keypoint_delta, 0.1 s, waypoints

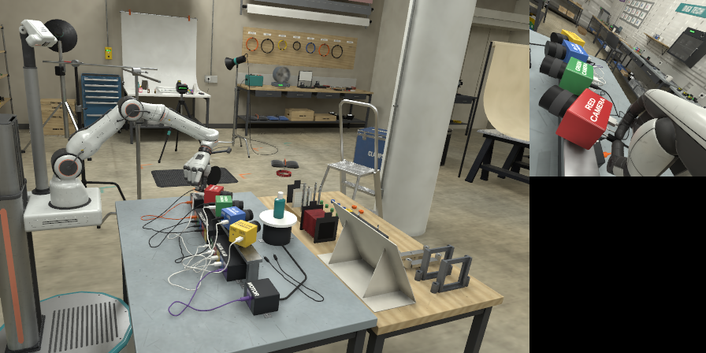R -258 681 1773, 0 98 -20, -27 -19 -94, 0, tips 24 54 154, 27 78 156, 9 64 89, -14 61 80, -31 60 72. Base. Camera 836, 2 31 95, 100 -8 0

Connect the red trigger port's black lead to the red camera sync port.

R517500498499501504497499496t506523489i505477485m500500501r500499500l501499501 B500499500
